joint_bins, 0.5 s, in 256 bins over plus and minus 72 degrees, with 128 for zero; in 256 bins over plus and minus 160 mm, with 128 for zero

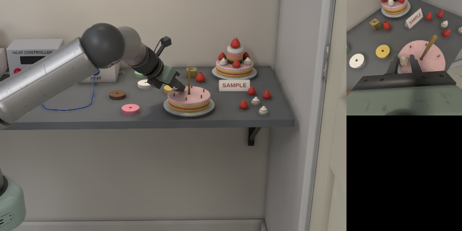R joints 43 59 67 100 66 -39 78, 737 4 61, 74 1 -67, 1 -100 0, 32. Torso joints 411. Camera -398 -1152 733, 63 65 -43, 72 -70 -1

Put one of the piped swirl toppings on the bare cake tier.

131 121 131 129 137 129 123 73 128
